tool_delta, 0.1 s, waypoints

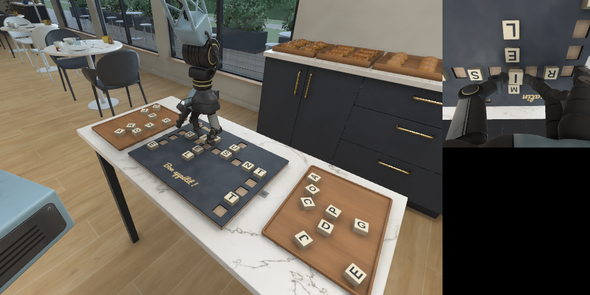R -54 422 664, 0 100 0, -70 0 71, 27, tips 0 -27 176, 30 115 165, 0 23 178, -30 112 167. Camera 485, 1 58 81, 100 -1 0

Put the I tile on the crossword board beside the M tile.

R498494502501499495486t500502500i500500500m500496499r500506496
